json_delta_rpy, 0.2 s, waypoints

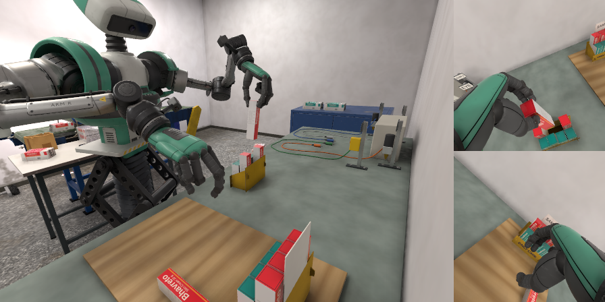R 431 -330 164, 19 -2 -98, 96 -21 19, 48, tips 15 16 124, 24 78 125, 7 79 125, -10 40 66, -22 39 59. L 481 22 283, -8 -25 -97, -95 30 1, 23, tips 15 -27 124, 23 -65 125, 6 -65 125, -10 -43 56, -22 -42 51. Base. Camera 590 -684 376, -27 90 -33, 96 27 -5

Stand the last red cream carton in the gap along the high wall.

{"right": {"position": {"x": -22.5, "y": -25.4, "z": -11.0}, "rotation": {"roll": -5.1, "pitch": 17.1, "yaw": 12.4}, "grip": 0.49, "thumb": {"thumb_x": -0.4, "thumb_y": 0.2, "thumb_z": 0.0}, "index": {"index_x": 0.0, "index_y": -0.3, "index_z": 0.0}, "ring": {"ring_x": 0.0, "ring_y": 0.1, "ring_z": -0.6}, "little": {"little_x": 0.2, "little_y": 0.0, "little_z": 0.1}}, "left": {"position": {"x": -2.7, "y": 4.2, "z": -19.6}, "rotation": {"roll": 2.4, "pitch": -3.2, "yaw": -3.3}, "grip": 0.09, "thumb": {"thumb_x": 1.0, "thumb_y": -9.5, "thumb_z": -2.0}, "index": {"index_x": -0.2, "index_y": 4.5, "index_z": -1.4}, "middle": {"middle_x": 0.2, "middle_y": 4.8, "middle_z": -1.4}, "ring": {"ring_x": -0.4, "ring_y": 0.4, "ring_z": -0.1}, "little": {"little_x": 0.6, "little_y": 0.8, "little_z": 0.7}}}
